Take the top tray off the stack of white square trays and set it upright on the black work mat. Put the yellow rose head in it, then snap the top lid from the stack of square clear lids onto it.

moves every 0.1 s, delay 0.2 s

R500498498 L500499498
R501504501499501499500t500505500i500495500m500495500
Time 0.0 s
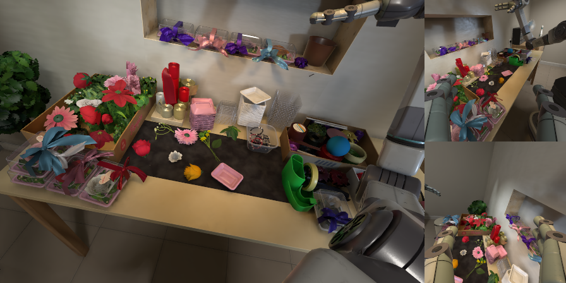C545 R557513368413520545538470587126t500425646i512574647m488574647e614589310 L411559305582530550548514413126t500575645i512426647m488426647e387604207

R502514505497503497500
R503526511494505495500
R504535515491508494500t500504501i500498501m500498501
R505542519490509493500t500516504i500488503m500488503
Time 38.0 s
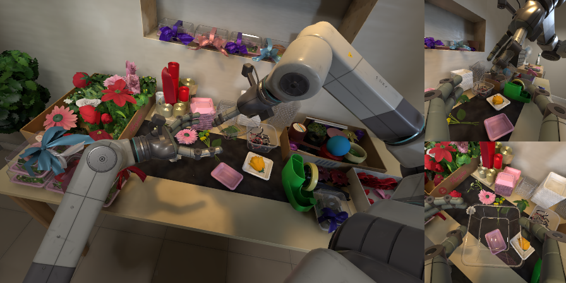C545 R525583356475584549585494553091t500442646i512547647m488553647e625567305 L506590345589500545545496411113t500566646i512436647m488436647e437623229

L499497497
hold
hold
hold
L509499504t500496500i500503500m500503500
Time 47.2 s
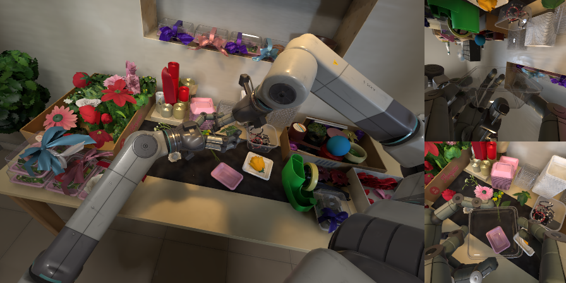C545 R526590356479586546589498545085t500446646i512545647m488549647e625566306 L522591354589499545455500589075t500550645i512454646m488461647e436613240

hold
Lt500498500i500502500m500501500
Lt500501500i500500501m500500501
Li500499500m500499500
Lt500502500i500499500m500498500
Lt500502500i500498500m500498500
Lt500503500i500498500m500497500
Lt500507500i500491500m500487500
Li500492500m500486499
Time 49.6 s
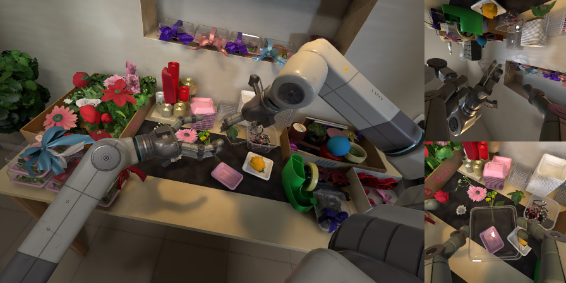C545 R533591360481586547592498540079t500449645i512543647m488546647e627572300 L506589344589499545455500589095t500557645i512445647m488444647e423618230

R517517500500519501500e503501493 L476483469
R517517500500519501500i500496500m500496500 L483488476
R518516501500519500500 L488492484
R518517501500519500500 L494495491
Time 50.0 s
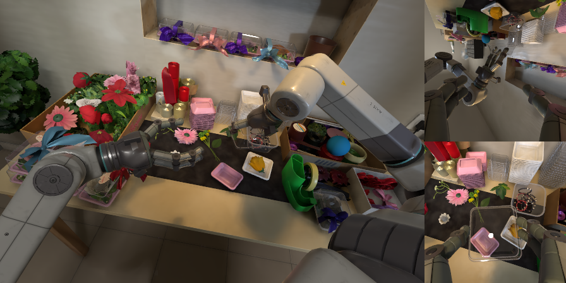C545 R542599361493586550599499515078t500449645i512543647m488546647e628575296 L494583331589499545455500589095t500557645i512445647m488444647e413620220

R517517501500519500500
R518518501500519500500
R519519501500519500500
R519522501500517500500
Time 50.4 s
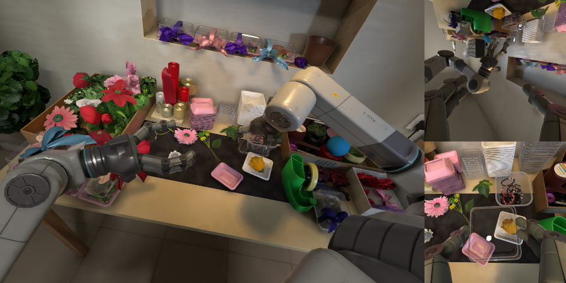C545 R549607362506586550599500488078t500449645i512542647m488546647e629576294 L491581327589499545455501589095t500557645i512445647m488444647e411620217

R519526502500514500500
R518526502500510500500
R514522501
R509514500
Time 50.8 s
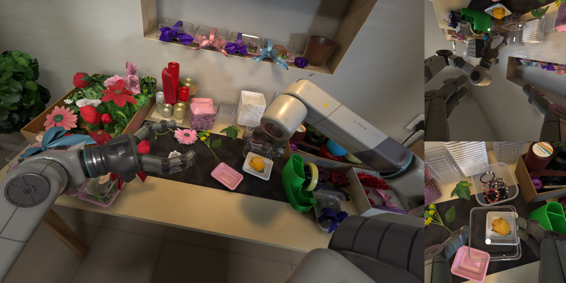C545 R558616363518586547593500465078t500449645i512542647m488546647e630577292 L491581327589499545455500589095t500557645i512445647m488444647e411620217

L499498498
hold
hold
hold
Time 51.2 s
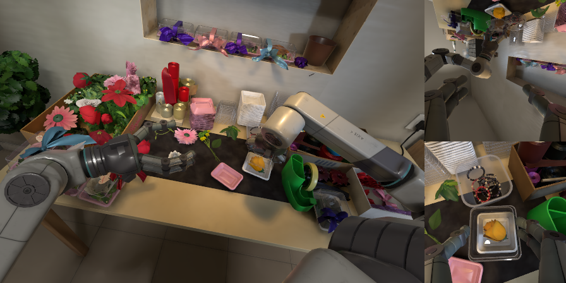C545 R562624364520587546592500461077t500449645i512542647m488545647e630579288 L491581327589499545455500589095t500557645i512445647m488444647e411620217

R501509497501501500500e502498499
R502519496502501500500e503498496
R502522496502500500500
R501518496502500500500
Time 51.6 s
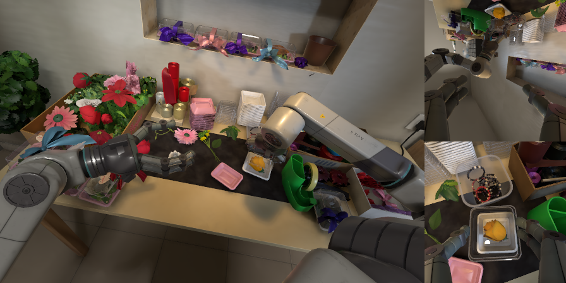C545 R562625364520586546592500460077t500449645i512542647m488545647e631579288 L491581327589499545455500589095t500557645i512445647m488444647e411620217

R500514497
R500510498
R500508499
R500507499
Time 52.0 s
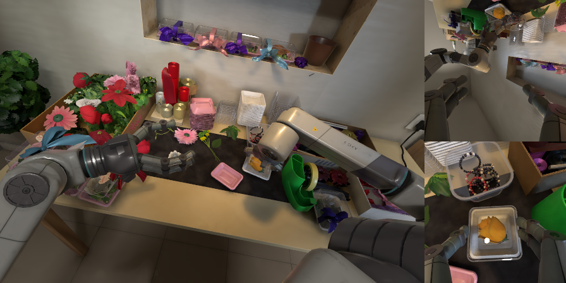C545 R562633363520585548592501460079t500448645i512542647m488546647e631579286 L491581327589499545455500589095t500557645i512445647m488444647e411620217

R500510499
R501512499
R501514499
R501515499
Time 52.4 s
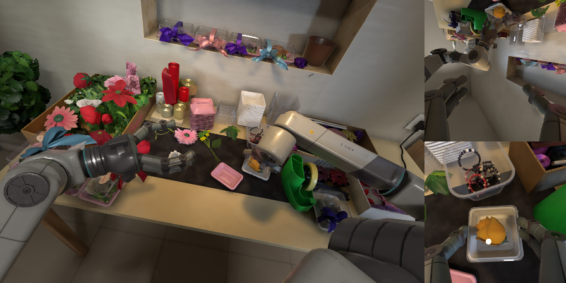C545 R562635364521585549592501460082t500447645i512544647m488548646e631579287 L491581328589499545455500589095t500557645i512445647m488444647e411620217

R501515499
hold
L501499501
hold
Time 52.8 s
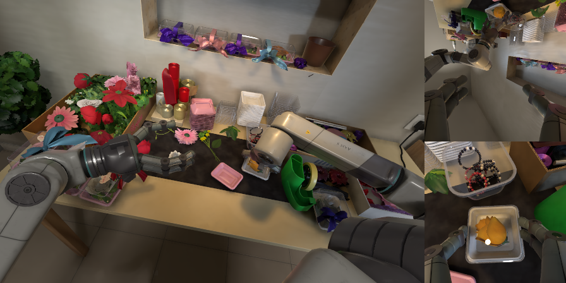C545 R562636365522584549592499460083t500447645i512545646m488549645e631578290 L491581328589498545455500589095t500557645i512445647m488444647e411620218

hold
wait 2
R502507498
R502500498
R502494498
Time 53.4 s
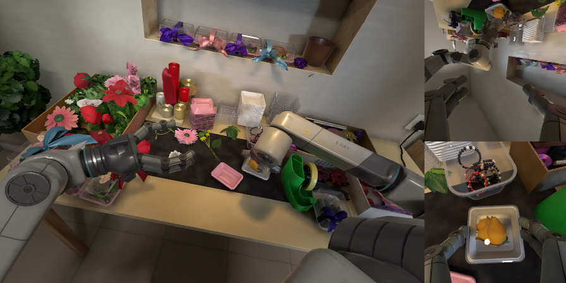C545 R562636364523584549592498460084t500447645i512546646m488549645e631578290 L491581328589498545455500589095t500557645i512445647m488444647e411620218

R502490498
R501490498
hold
hold
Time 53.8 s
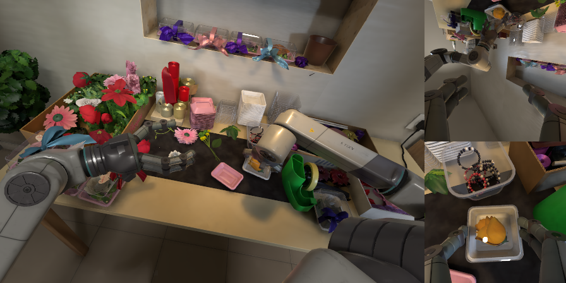C545 R563634363521585548592500460083t500446645i512545647m488548646e631579286 L491581327589499545455501589095t500557645i512445647m488444647e411620217

hold
hold
hold
R500503499
R500506499
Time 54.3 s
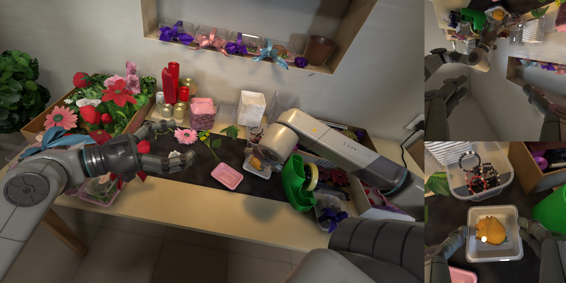C545 R563633363520585548592501460083t500446645i512545647m488548647e631580285 L491581327589499545455500589095t500557645i512445647m488444647e411620217

R500505499
hold
hold
hold
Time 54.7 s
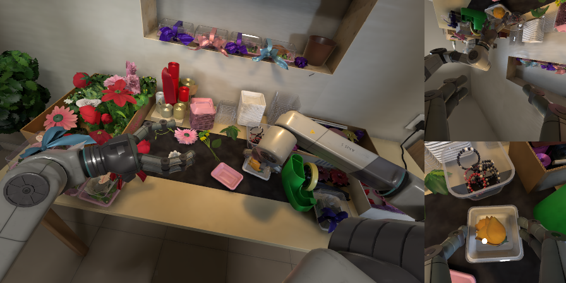C545 R563635363520585548592501460083t500446645i512545647m488548647e631580286 L491581327589499545455500589095t500557645i512445647m488444647e411620217

Rt500505501i500496500m500496500
Rt500501500i500499500m500499500
Rt500499500i500501500m500501500
Rt500499500i500502500m500502500
Rt500498500i500502500m500502500
Rt500498500i500503500m500503500
R500499499t500495500i500509500m500508500
Rt500498500i500509500m500509500
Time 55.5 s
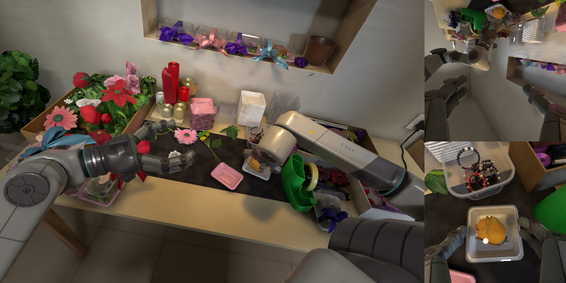C545 R562635363520585548592501460088t500444645i512546647m488550646e631579286 L491581327589499545455500589095t500557645i512445647m488444647e411620217

Rm500505500
Rt500502500m500501500
R500494499m500498500
R499482498
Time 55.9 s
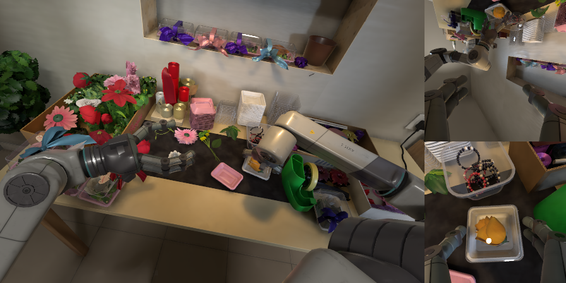C545 R562636363520585548592501460098t500441645i512555647m488558647e631580286 L491581327589499545455500589095t500557645i512445647m488444647e411620217

R498469496m500499500
R496458490
R495454485
R493456481e499496507
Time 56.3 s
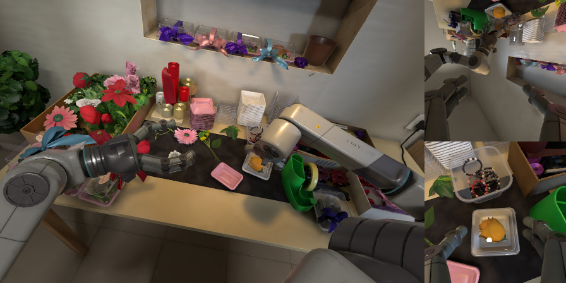C545 R562627362520585548592501460096t500443645i512556647m488556646e631580285 L491581327589499545455500589095t500557645i512445647m488444647e411620217

R493462481e499495509
R494471484
R496482490
R498491495
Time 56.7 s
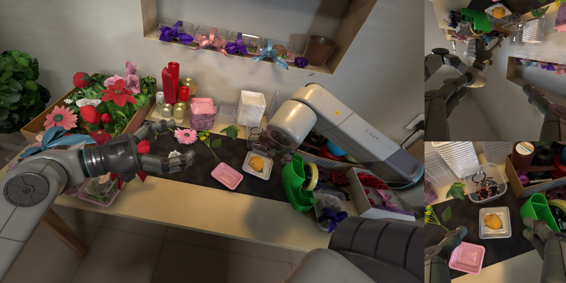C545 R559611355520585548592501460096t500443645i512556647m488556646e631579286 L491581327589499545455500589095t500557645i512445647m488444647e411620217

hold
hold
hold
hold
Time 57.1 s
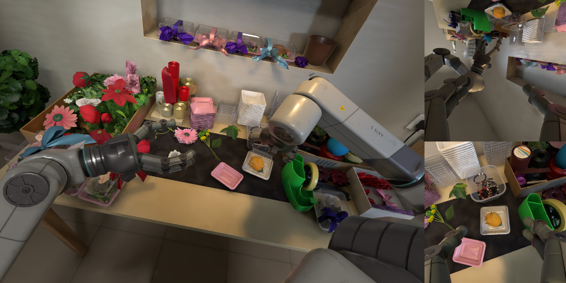C545 R559608353520585548592501460096t500443645i512556647m488556646e631579288 L491581327589499545455500589095t500557645i512445647m488444647e411620217

hold
hold
hold
hold
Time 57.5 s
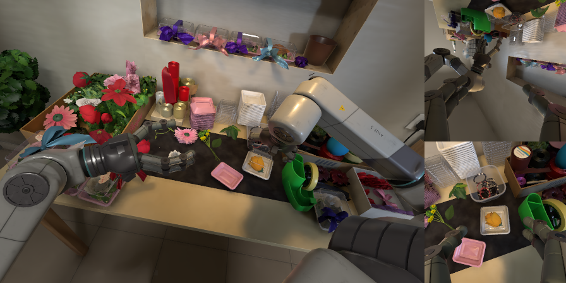C545 R559608354520585548592501460096t500443645i512556647m488556646e631579288 L491581327589499545455500589095t500557645i512445647m488444647e411620217

hold
hold
hold
hold
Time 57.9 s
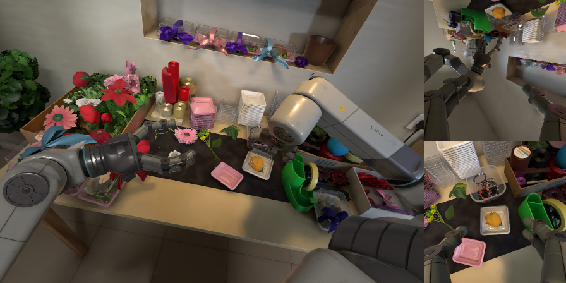C545 R559608354520585548592501460096t500443645i512556647m488556646e631579288 L491581327589499545455500589095t500557645i512445647m488444647e411620217

done
